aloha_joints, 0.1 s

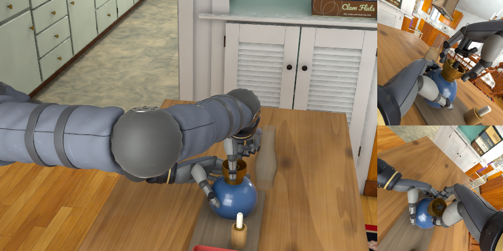R joints 112 65 -125 93 -66 40 155, 568 -333 120, 0 0 -100, 76 65 0, 52, tips 15 12 125, 24 80 125, 7 80 125, -10 40 66, -21 39 60. L joints 50 -15 -82 57 -31 -34 155, 568 -329 58, 23 -91 -34, -97 -20 -13, 96, tips 16 15 122, 21 -96 125, 4 -103 125, -12 -101 121, -28 -94 107. Torso joints 683. Base. Camera -109 -1003 719, 56 69 -46, 77 -63 0
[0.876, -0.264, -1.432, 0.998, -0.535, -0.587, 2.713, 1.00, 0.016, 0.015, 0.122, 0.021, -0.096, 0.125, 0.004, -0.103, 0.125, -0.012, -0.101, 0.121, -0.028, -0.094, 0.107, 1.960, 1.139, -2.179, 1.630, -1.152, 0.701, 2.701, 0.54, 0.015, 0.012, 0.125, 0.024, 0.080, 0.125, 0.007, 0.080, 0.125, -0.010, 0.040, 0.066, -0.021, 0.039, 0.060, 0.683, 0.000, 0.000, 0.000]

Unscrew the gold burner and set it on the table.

[0.873, -0.268, -1.431, 0.991, -0.545, -0.585, 2.719, 0.87, 0.013, -0.022, 0.127, 0.019, -0.070, 0.125, 0.006, -0.085, 0.125, -0.011, -0.095, 0.122, -0.027, -0.094, 0.108, 1.942, 1.138, -2.157, 1.611, -1.113, 0.724, 2.630, 0.35, 0.017, 0.043, 0.118, 0.022, 0.067, 0.124, 0.006, 0.067, 0.122, -0.010, 0.040, 0.063, -0.020, 0.039, 0.057, 0.683, 0.000, 0.000, 0.000]
